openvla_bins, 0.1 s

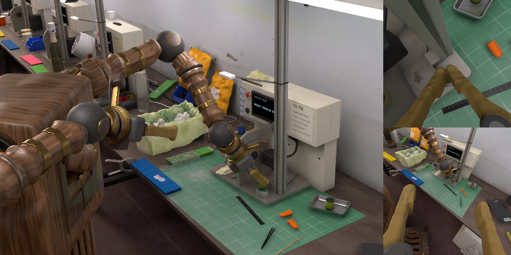R -90 -2 1133, 41 2 91, 89 22 -41, 100. L 211 160 1649, 61 68 41, 17 39 -90, 0. Camera 881, -6 -91 -40

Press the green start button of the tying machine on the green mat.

128 128 128 128 128 128 255 128 130 129 128 128 128 0
